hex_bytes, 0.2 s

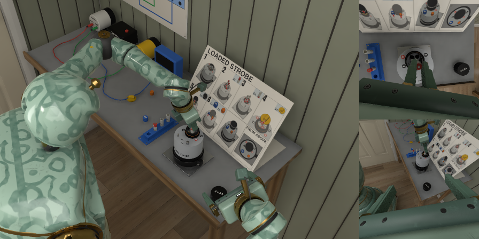R 132 860 592, -26 53 81, 86 -26 45, 110. L 61 1017 949, 28 95 16, 45 2 -90, 12. Base. Camera 1186, 1 72 69, 100 -1 0

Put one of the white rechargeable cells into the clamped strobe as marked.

8008008008008008000007DB7FC87B800800800F1F800800800
